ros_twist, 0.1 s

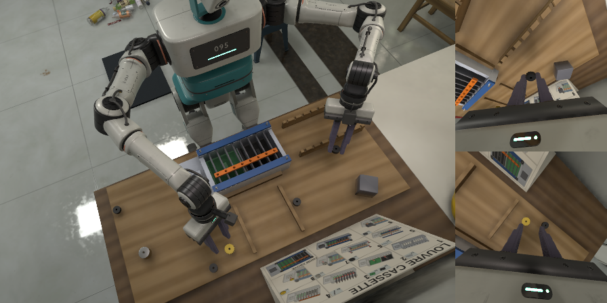R 670 -238 110, 30 3 -95, 48 -87 13, 44. L 556 215 126, 34 -23 -91, 59 81 1, 26. Base. Camera 842 -220 1006, -43 12 -89, 39 92 -7

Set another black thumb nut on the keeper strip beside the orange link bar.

right_twist: {linear: {x: 0.155, y: -0.168, z: -0.084}, angular: {x: 0.50, y: -0.19, z: -0.66}}
right_gripper: {position: 0.044}
left_twist: {linear: {x: -0.220, y: -0.174, z: 0.031}, angular: {x: 0.02, y: 0.08, z: -0.87}}
left_gripper: {position: 0.020}
cmd_vel: {linear: {x: 0.000, y: 0.000}, angular: {z: 0.00}}
